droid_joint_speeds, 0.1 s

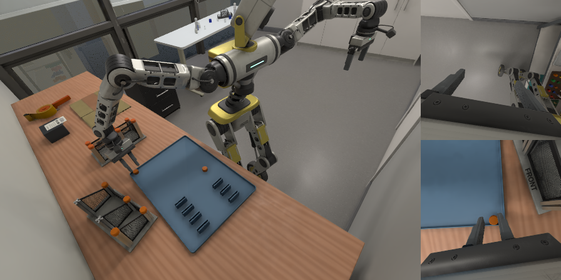R joints 16 120 -125 87 -139 -53 25, -39 -615 876, 33 9 -94, 26 -97 -1, 29. L joints 39 103 -24 116 106 -99 21, 300 431 1069, 0 0 -100, 0 -100 0, 110. Torso joints 417. Base. Camera 676 -583 1551, -63 34 -70, 58 80 -13

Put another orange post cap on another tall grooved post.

[-0.29, -0.19, 0.09, -0.13, 0.17, -0.18, -0.32, 0.74, -0.01, -0.01, -0.03, 0.01, -0.02, 0.03, 0.00, 0.00, 0.011, 0.000, 0.000, 0.00]
